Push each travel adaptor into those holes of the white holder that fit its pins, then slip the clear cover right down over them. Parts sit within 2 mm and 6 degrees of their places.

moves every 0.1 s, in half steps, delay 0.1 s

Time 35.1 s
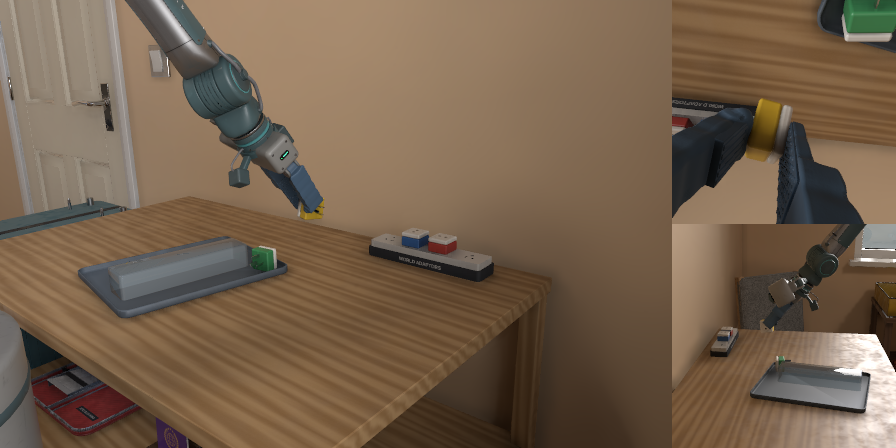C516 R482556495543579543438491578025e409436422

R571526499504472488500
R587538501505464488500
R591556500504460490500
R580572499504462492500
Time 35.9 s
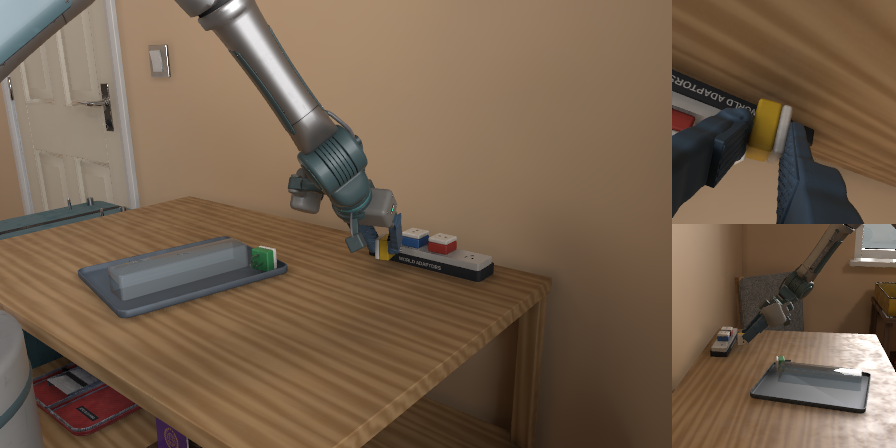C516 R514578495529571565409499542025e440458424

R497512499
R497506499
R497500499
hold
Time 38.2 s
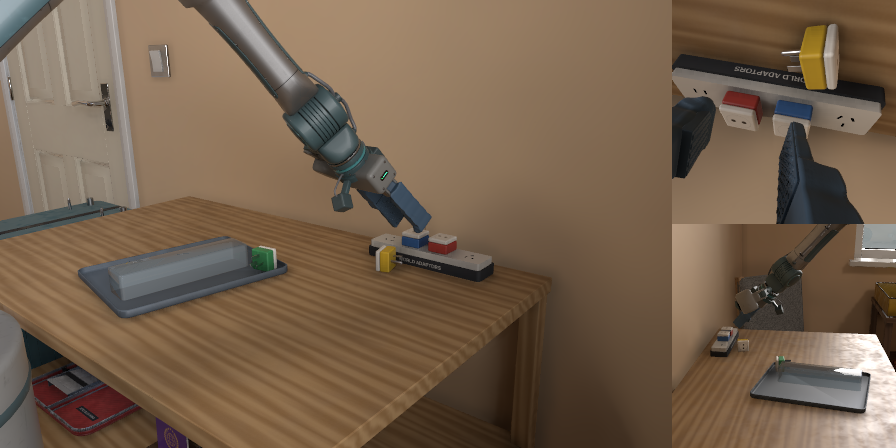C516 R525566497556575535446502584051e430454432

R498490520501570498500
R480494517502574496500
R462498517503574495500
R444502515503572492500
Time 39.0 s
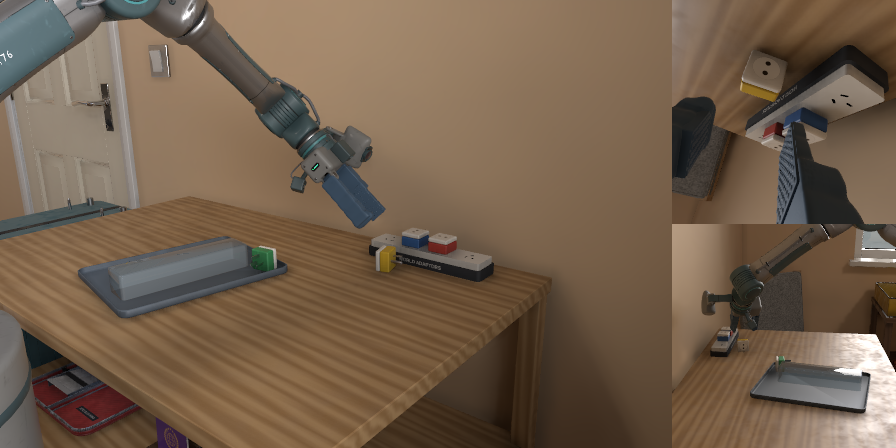C516 R513566504565571473538500592051e422469456

R499510498500502500500
hold
hold
R499500498
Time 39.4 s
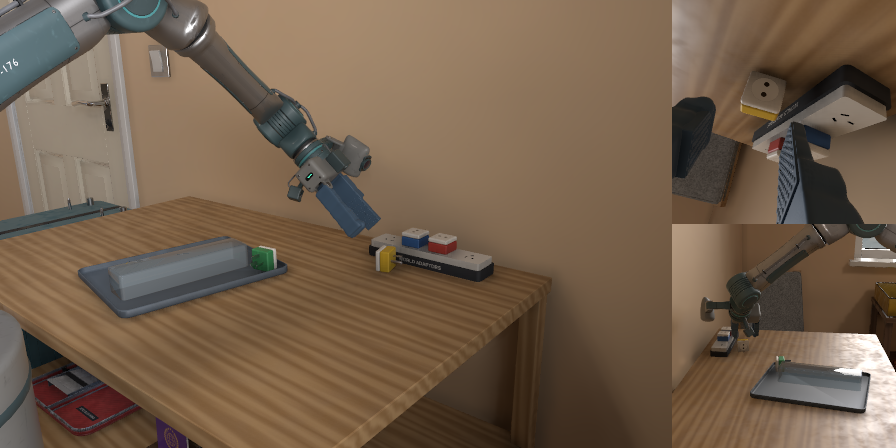C516 R512570504564571470542500591051e423472458

R504520494
R508542490
R516552486
R522546486
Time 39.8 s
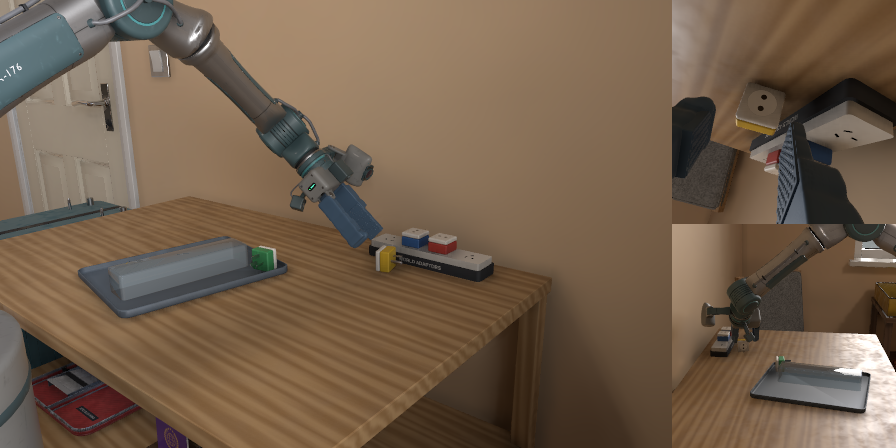C516 R514576502564571470542500591051e424474459

R520532486
R517520488
R508508490
R503504492
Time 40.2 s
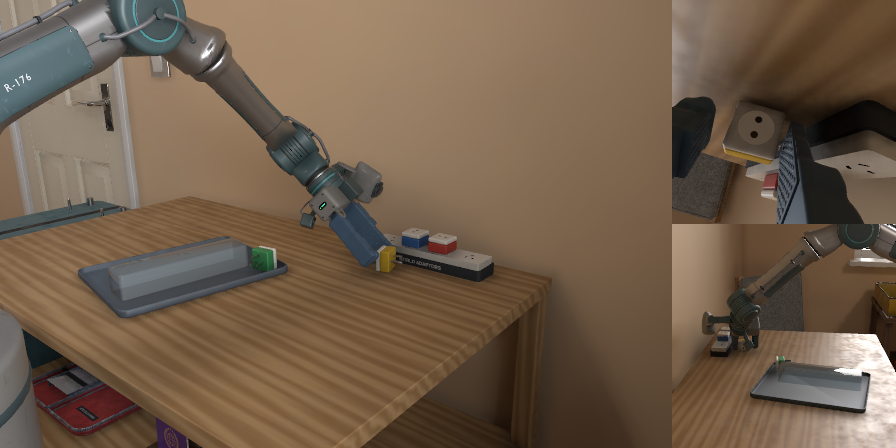C516 R518583500564571470542500591051e428479459

hold
hold
R497496499500500500460
R497496499500500500460
R497496499500500500460
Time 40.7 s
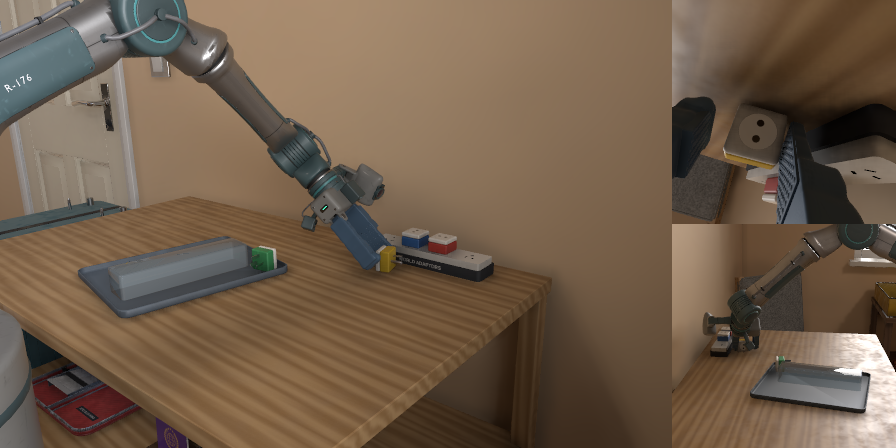C516 R518583499564571470542500591051e428480459

hold
R497498499502500499463
hold
hold
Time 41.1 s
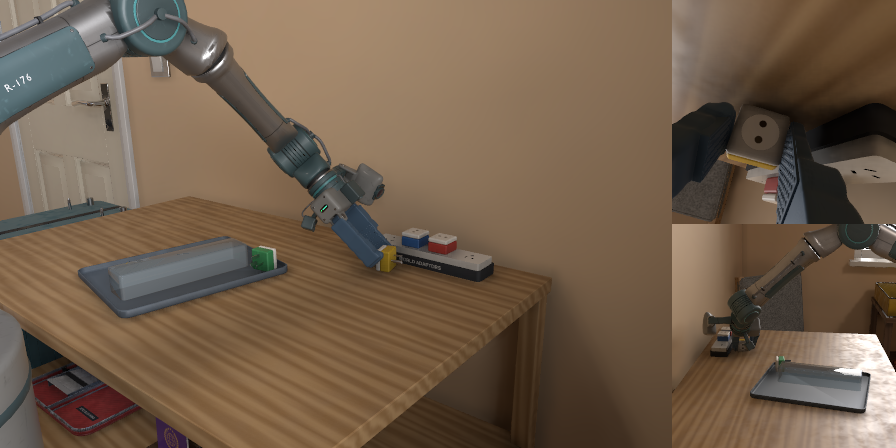C516 R518583499564571471542500591037e428480459

hold
hold
R497498499500500500500
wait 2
R499470498
R499440498
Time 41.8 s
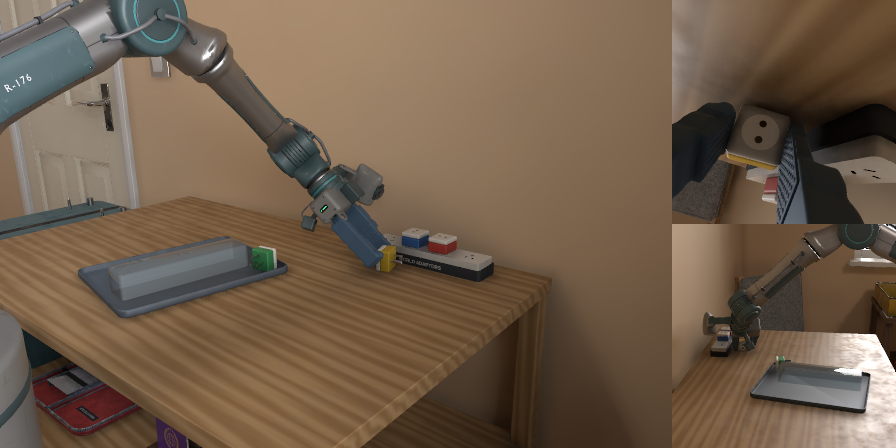C516 R518583499564571470542500591037e428480459

R497404497
R496384497498498501500
R505372496488488503500
R514374492478476505500
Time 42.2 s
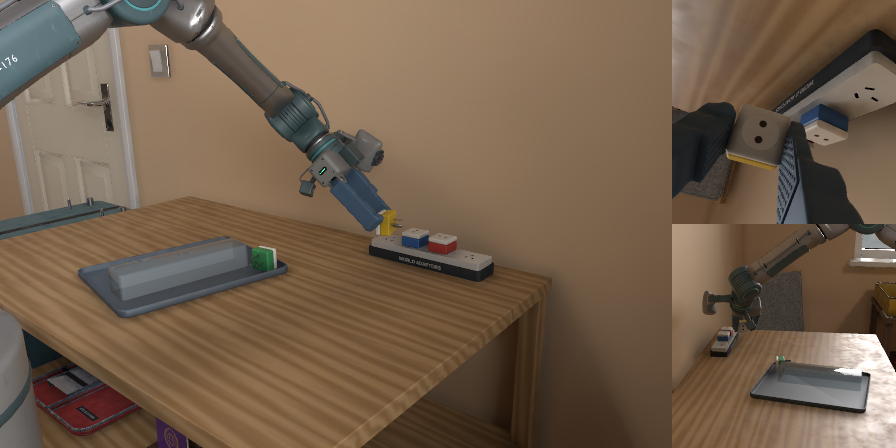C516 R518567499564571471541500591037e425470455

R521386488469466509500
R524396486463460511500
R524408485458458511500
R524418485456456512500
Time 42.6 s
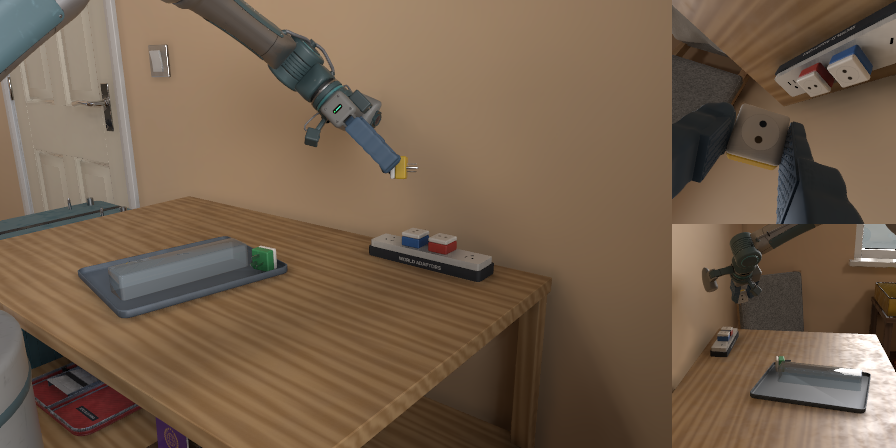C516 R523541497567569472515525596037e422460449

R524430487456456515500
R525436486455456515500
R525448485452458516500
R524456485452458517500
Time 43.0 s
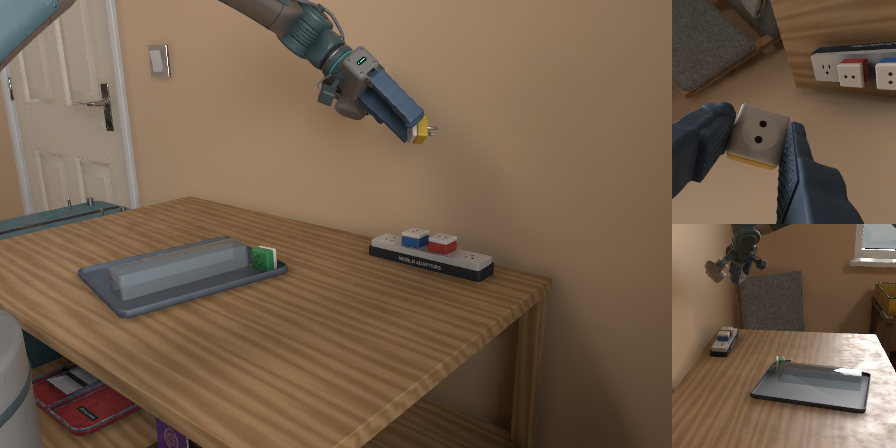C516 R529527494568567471481554582037e422457445

R524468486450458519500
R524478485450456521500
R522490486451456522500
R522496484451458524500
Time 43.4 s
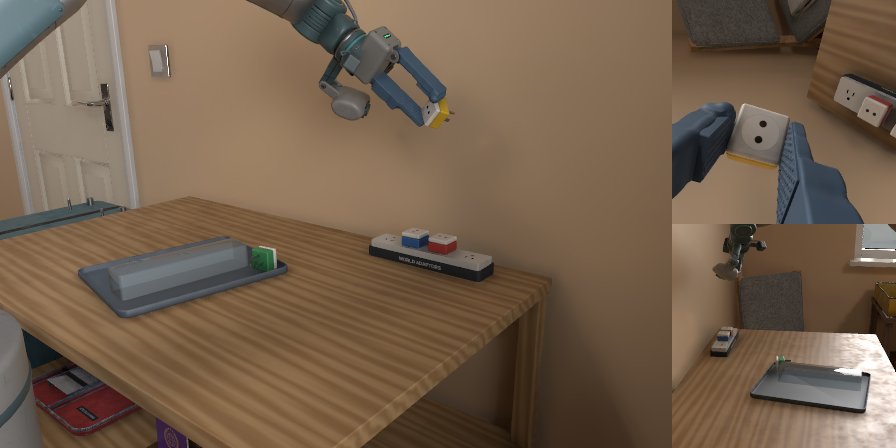C516 R535522491567567469451572549037e425459444

R522508483449458525500
R523518485448458527500
R522528485449458529500
R519536485452458529500
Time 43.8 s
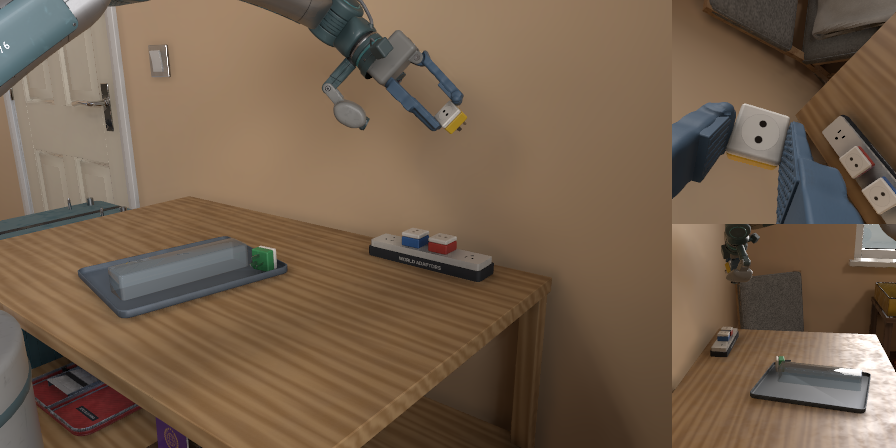C516 R540525488564568464428569503037e430464445

R520544484452458529500
R520550484453458532500
R521560486453458534500
R519568485453458534500
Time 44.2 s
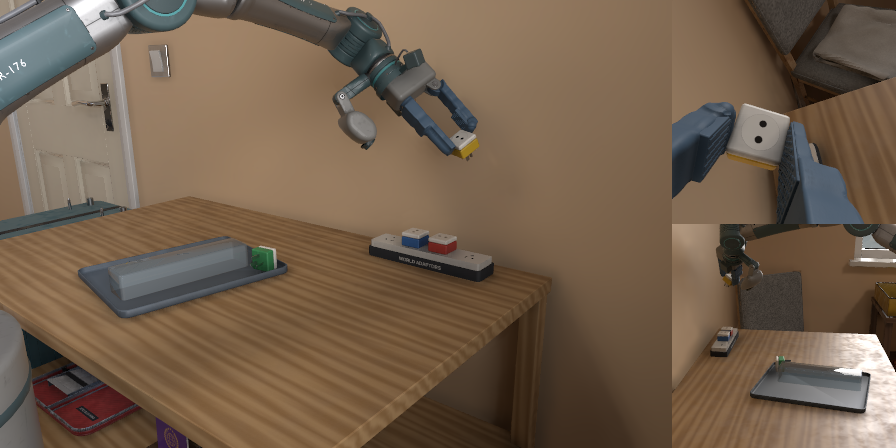C516 R545535485560570460420545459037e435472447

R519580486454458535500
R519588485459460535500
R514600488469470527500
R507602492481480515500
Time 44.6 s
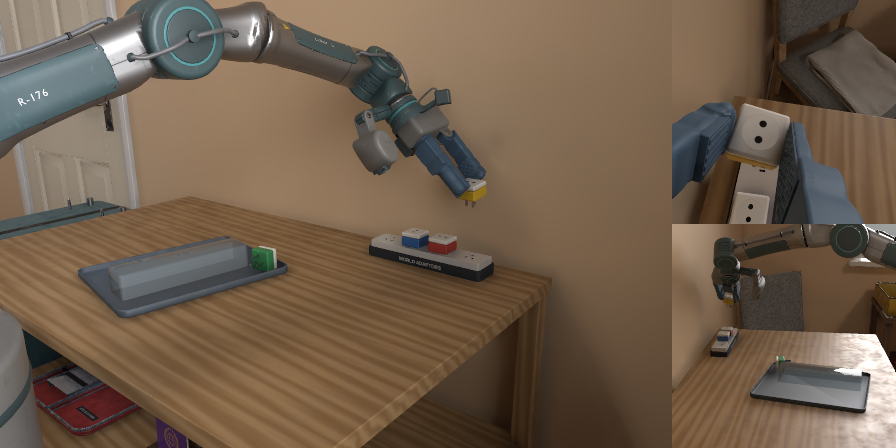C516 R549553482554571455430507429037e442487450

R500580497491490506500
R496548498
R496518498
R496504498
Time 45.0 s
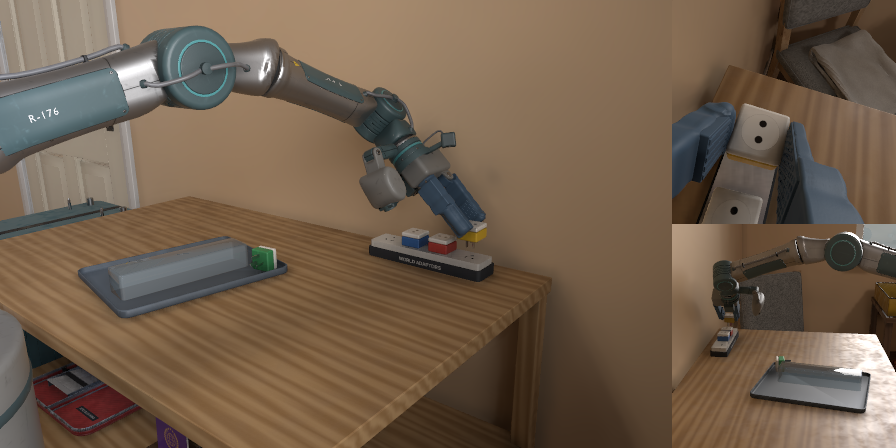C516 R550568482553571454435500424037e445497452

R497498500501500502500
hold
hold
hold
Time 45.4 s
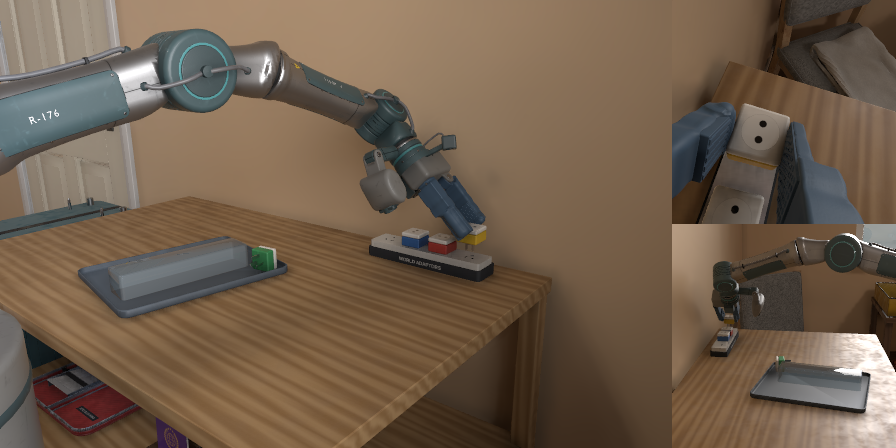C516 R550569482553571454435500424037e445498452

hold
R495494497
hold
hold
R496496498
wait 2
R497498500
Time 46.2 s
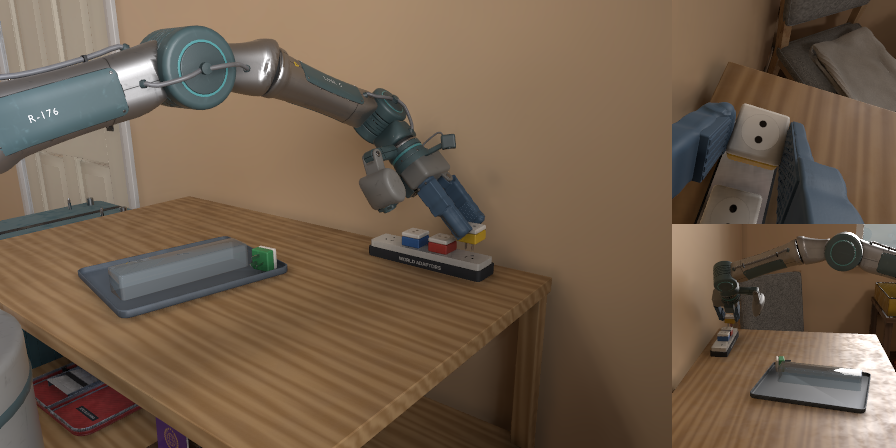C516 R550568482553571454435500424037e445497452

R498502501
R498508501498500501500
R499508498
R499504498499500498500
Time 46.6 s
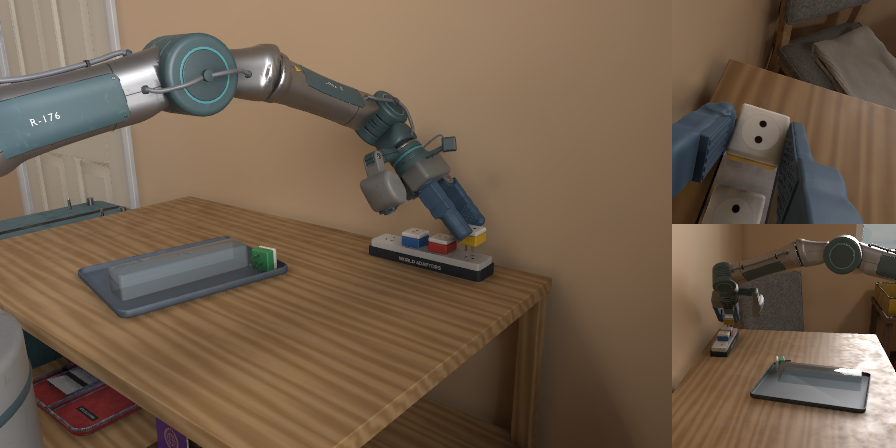C516 R550570482552571453435499424037e446499452

R496502498
R496506498
R496508498
R496510498
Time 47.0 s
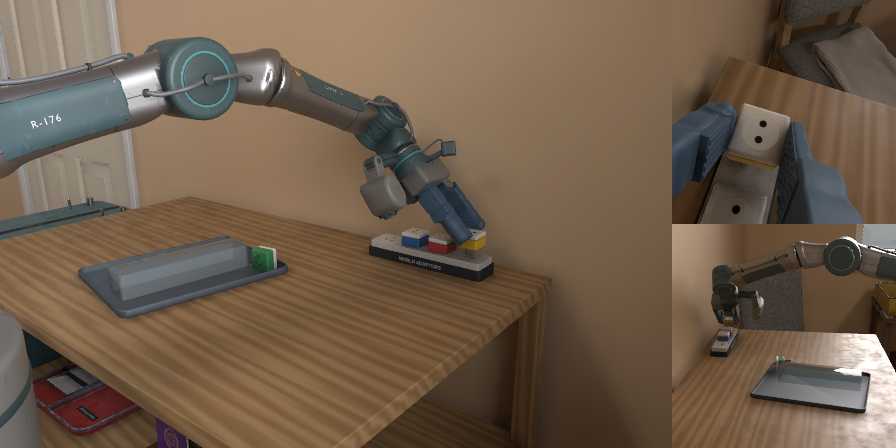C516 R550572482553571453435499424037e446500453

R496508498
R499508498
R499506498
R496508498
